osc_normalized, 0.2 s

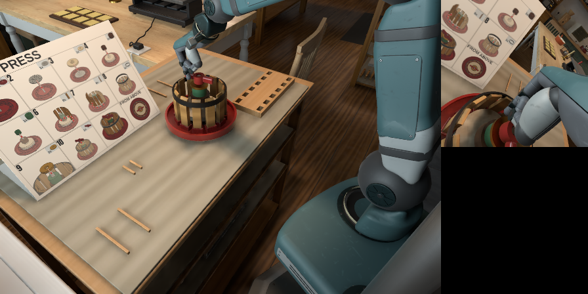R 597 135 166, 0 0 -100, 98 22 0, 0, tips 21 44 80, 18 45 124, 6 43 75. Base. Camera -62 453 572, 61 -40 -68, -54 -84 0

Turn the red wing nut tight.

[0.050, -0.172, -0.002, -0.010, 0.007, -0.086, 1.00, 0.000, 0.000, 0.000, 0.000, 0.000, 0.000, 0.000, 0.000, 0.000, 0.000, 0.000, 0.000]
